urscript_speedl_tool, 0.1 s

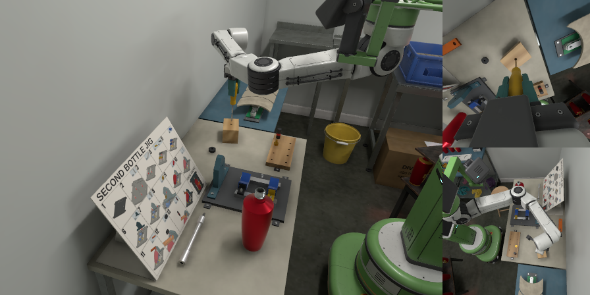R 78 567 1243, 0 100 -1, 54 0 84, 27. Base. Camera 797, 2 57 82, 100 -4 0

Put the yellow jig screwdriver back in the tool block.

speedl(in_tool([0.010, 0.002, 0.012, 0.00, 0.00, 0.00]), a=5)
rq_move(255)
set_base([0.000, 0.000, 0.00])
